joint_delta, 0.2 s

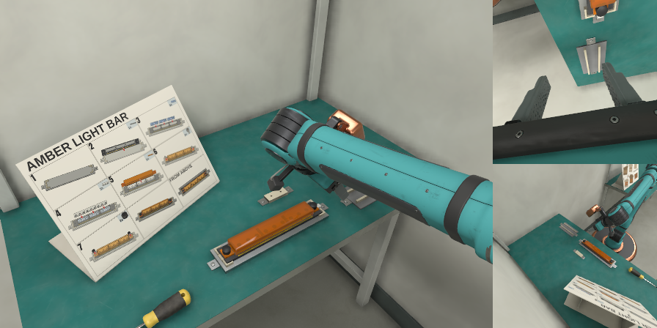R joints 1 -22 124 -36 82 100, 418 -136 159, -4 -58 -81, 100 -8 0, 70. Camera 26 399 732, 62 -47 -63, -61 -79 -1

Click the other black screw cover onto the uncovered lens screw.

R497494500501508499500
